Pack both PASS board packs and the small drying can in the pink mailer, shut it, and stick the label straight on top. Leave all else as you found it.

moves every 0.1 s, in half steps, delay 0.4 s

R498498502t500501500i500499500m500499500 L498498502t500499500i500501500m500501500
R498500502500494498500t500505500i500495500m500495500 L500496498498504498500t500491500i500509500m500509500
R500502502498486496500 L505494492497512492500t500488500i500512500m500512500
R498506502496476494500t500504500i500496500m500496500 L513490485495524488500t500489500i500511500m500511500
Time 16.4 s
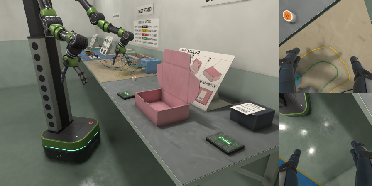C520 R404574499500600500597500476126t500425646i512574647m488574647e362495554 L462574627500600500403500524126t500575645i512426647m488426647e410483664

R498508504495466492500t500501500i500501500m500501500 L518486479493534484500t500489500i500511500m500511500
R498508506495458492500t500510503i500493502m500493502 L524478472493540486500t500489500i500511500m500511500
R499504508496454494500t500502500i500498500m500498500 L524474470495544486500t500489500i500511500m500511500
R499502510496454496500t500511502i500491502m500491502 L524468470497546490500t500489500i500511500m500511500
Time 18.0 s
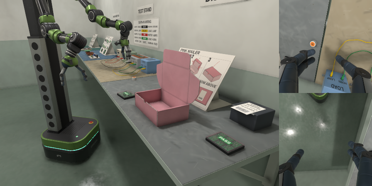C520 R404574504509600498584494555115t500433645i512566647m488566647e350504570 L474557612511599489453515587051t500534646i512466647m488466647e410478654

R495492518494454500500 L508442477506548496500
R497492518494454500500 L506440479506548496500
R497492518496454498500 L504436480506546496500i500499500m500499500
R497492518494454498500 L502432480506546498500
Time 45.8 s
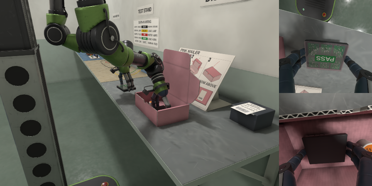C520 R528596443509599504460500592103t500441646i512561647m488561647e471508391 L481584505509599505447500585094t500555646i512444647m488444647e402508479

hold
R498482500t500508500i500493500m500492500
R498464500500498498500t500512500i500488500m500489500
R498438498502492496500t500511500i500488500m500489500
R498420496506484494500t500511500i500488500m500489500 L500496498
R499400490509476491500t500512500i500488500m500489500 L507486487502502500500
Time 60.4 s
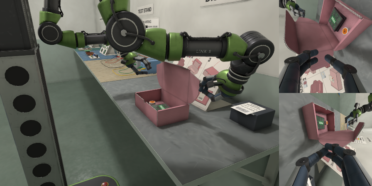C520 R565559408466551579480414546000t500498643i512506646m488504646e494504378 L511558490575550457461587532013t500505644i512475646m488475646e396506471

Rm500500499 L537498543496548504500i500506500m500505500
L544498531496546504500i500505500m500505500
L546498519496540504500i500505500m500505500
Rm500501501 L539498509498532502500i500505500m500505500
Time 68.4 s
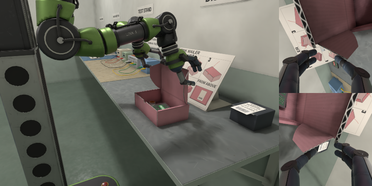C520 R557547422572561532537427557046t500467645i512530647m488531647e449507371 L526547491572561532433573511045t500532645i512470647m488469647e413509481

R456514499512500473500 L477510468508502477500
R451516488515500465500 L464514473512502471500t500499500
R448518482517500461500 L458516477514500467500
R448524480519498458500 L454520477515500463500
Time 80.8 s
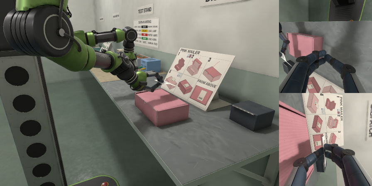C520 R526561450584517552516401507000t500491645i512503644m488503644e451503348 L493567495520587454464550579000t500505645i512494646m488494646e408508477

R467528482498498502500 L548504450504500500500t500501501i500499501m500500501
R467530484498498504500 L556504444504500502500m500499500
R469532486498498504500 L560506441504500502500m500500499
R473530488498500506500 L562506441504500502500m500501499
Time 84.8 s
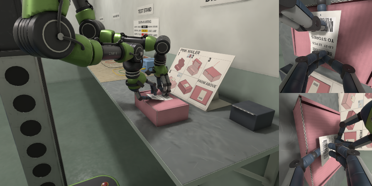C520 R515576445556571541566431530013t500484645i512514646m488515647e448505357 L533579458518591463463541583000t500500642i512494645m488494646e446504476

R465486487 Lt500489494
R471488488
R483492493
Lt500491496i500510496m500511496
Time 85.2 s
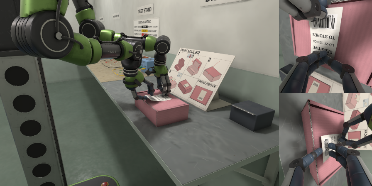C520 R510575443552576539570436532014t500484645i512514646m488515647e448504356 L533579458518591463463541583000t500498641i512496645m488495645e446504476

Lt500498499i500504499m500505499
R498500500 Lt500504502i500499501m500500501
Li500498501m500499501
R498498496t500496500i500505500m500505499 L496506500t500499500i500502499m500503499
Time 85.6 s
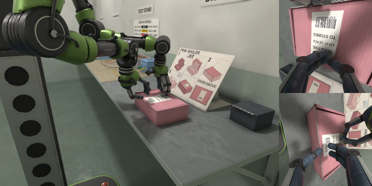C520 R506573441552576539570436532014t500484645i512514646m488515647e447503352 L533579458518591463463541583000t500499642i512496645m488496645e446504476

R497492482498502498500t500487500i500513500m500513499 L498496498t500493496i500508496m500508497
R495482462498504494500t500480500i500521500m500521500 L500486494t500488492i500513493m500513494
R491468432495508490500t500482500i500519500m500519500 L506482477t500488493i500512494
R489456407495510488500 L511484461t500488494
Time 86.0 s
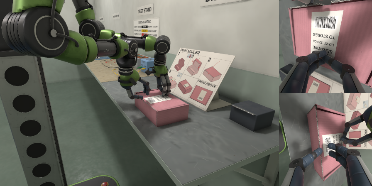C520 R506573441552576539570436532014t500483645i512515646m488515647e447503351 L533579458518591463463541583000t500500643i512494646m488495646e446504476

R486450391493512486500 L512494453i500511495
R486450389493510484500t500498500m500502500 L511504459
R487458407493510486500 L508512473
R491468431495506490500 L503518488
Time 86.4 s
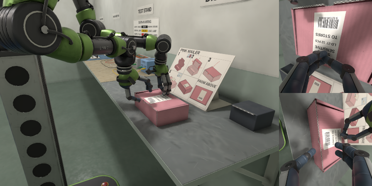C520 R506570434555575537569435531053t500464645i512534646m488534647e444501347 L534578456517591463462541583000t500499641i512496645m488497645e446504476

R495480462498504494500 L500516496t500492495i500509496m500509496
R497490482 L500506500t500498498i500504498m500504498
L496496500t500504502i500499501m500499501
L492486499t500504502i500498501m500498501
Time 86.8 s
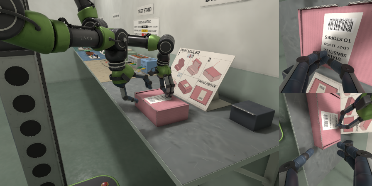C520 R504562416562572531566431530059t500461645i512537646m488538646e434492336 L536578450517591463462540583000t500498642i512496645m488496645e450503473

L477482490
L463484483t500503501m500499500
L452496482i500499500
L457506483
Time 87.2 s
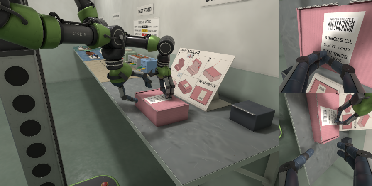C520 R504561412564571530565430529059t500461645i512538646m488538646e429489334 L536579449517591463462541583000t500501643i512495646m488495646e451502473

L469514490
R498500502 L484520495
L494516498
L498508500
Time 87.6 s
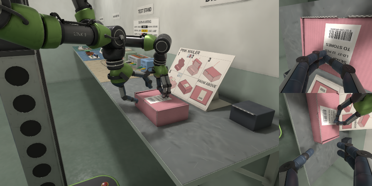C520 R504561412564571530565430529059t500461645i512538646m488538646e429489334 L531577447517591463462541583000t500502643i512494646m488495646e446504473

L498494502t500499500i500502499m500502500
L495482508t500493496i500507496m500507497
L488480525t500487493i500512494m500512494
L481484542m500512494
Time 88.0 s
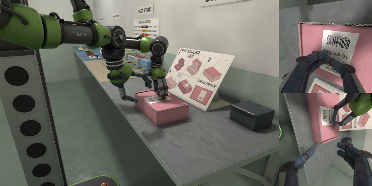C520 R504561412564571530565430529059t500461645i512538646m488538646e429489334 L528579446517591463462541583000t500501642i512494646m488495646e443505473

L478498550i500511495
L479506546
L486514531t500489495i500511495m500512495
L491520517
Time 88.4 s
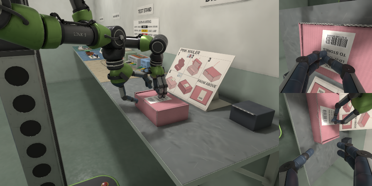C520 R504561412564571530565430529059t500461645i512538646m488538646e429489334 L527577448517591463462541583000t500499641i512496645m488496645e442505474

Lt500492496i500509496m500509496
Lt500498499i500504499m500504498
L496494500t500504501i500499500m500499500
L492484497t500505502i500498501m500498501
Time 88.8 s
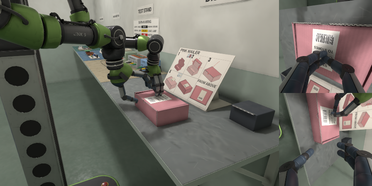C520 R504561412564571530565430529059t500461645i512538646m488538646e429489334 L524578454517591463462541583000t500498642i512496645m488497645e437507476

L477482490t500504501
L463486483i500499500m500499500
L454498481
L459506485
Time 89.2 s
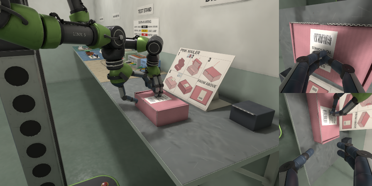C520 R504561412564571530565430529059t500461645i512538646m488538646e429489334 L523579455517591463462541583000t500500642i512495646m488495646e437507476

L471514490
L486518495t500503501
L494516498
L498508500m500499500
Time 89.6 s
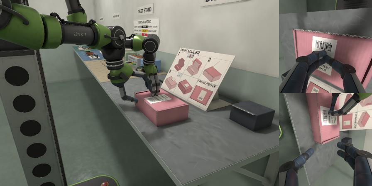C520 R504561412564571530565430529059t500461645i512538646m488538646e429489334 L518577452517591463462541583000t500501642i512494646m488495646e432508477

L500492498t500501501
L501482492t500499501i500501500m500501500
L510478475i500502499
L517484459t500499500i500503499m500503499
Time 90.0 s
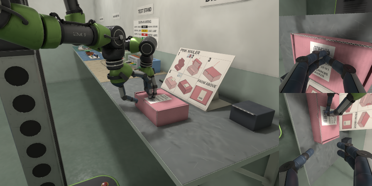C520 R504561412564571530565430529059t500461645i512538646m488538646e429489334 L516580451517591463462541583000t500502642i512494646m488495646e430508477

L520496452t500498499m500504498
L519506458t500497499i500504498
L512514471t500497499i500505498m500505498
L505518486t500496499m500506498
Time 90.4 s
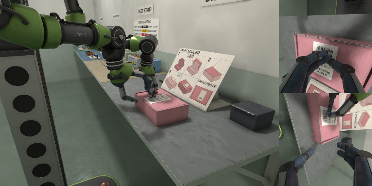C520 R504561412564571530565430529059t500461645i512538646m488538646e429489334 L517577449517591463462541583000t500501643i512494646m488495646e430508477

L500516496t500498499i500504498m500504498
L498508500t500503501i500499500m500499500
Lm500499500
Lt500503501
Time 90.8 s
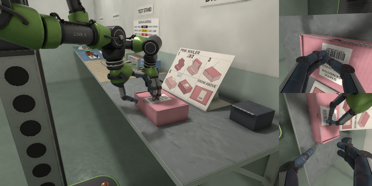C520 R504561412564571530565430529059t500461645i512538646m488538646e429489334 L520579442517591463462540583000t500500642i512495646m488495646e435507474

Lt500496498i500506497m500505498
Lt500491495i500510495m500509496
L498494500t500495497i500507497m500506497
L496478502t500510502i500493500m500493500
L492458507t500522503i500481501m500481501
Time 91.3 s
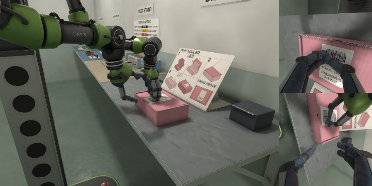C520 R504561412564571530565430529059t500461645i512538646m488538646e429489334 L520580442518591463462541583000t500501642i512494646m488495645e436507474

L487442515498500500500t500527504i500475502m500475502
L474434532496500498500t500524502i500480501
L458434555492500497500
L446436576490500495500t500507500
L439438589488500495500
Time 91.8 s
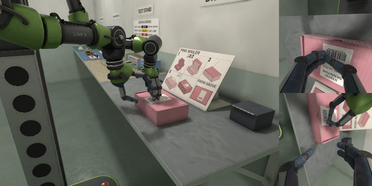C520 R504561412564571530565430529059t500461645i512538646m488538646e429489334 L520577442517591463462541583001t500508643i512489645m488490645e435507474

L437440591488500495500
L439442589488500495500
L446450576490500495500
L458462559
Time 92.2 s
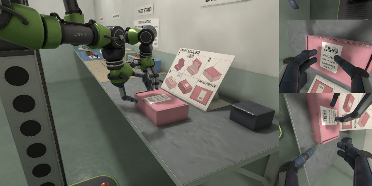C520 R504561412564571530565430529059t500461645i512538646m488538646e429489334 L514566449519590460463544582043t500531645i512470646m488471647e426508478

L471476538496500498500
L486488521
hold
hold
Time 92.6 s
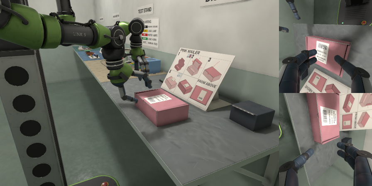C520 R504561412564571530565430529059t500461645i512538646m488538646e429489334 L504556464522586453465551578044t500531645i512469646m488470647e413509480

hold
L498500500
hold
hold
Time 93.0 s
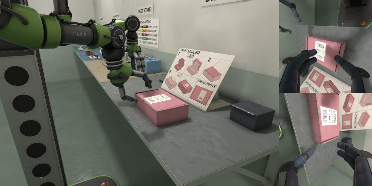C520 R504561412564571530565430529059t500461645i512538646m488538646e429489334 L501553469522585452465553577044t500531645i512469646m488470647e409509480

hold
hold
hold
hold
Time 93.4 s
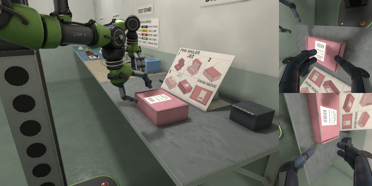C520 R504561412564571530565430529059t500461645i512538646m488538646e429489334 L501553469522585452465553577044t500531645i512469646m488470647e409509480

hold
hold
hold
hold
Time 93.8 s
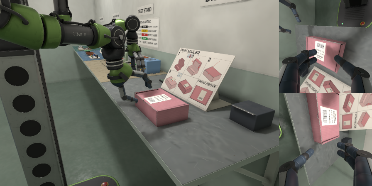C520 R504561412564571530565430529059t500461645i512538646m488538646e429489334 L501553469522585452465553577044t500531645i512469646m488470647e409509480

done
